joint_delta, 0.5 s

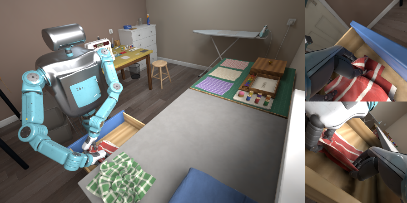R joints 54 33 -51 60 96 -68 -84, 534 -210 674, 0 9 -100, 3 100 9, 17, tips 15 31 124, 21 63 125, 4 64 125. L joints 63 -16 -86 52 66 -50 -27, 406 -206 674, 0 8 -100, 2 100 8, 14, tips 15 -33 124, 21 -62 125, 4 -62 125. Torso joints 223. Base. Camera 1120 -372 1461, -55 60 -58, 77 63 -7

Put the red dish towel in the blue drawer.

R501506501514499497510518t500492500i500508500m500508500 L505505502516497492511525t500511500i500485499m501485499 B500500500
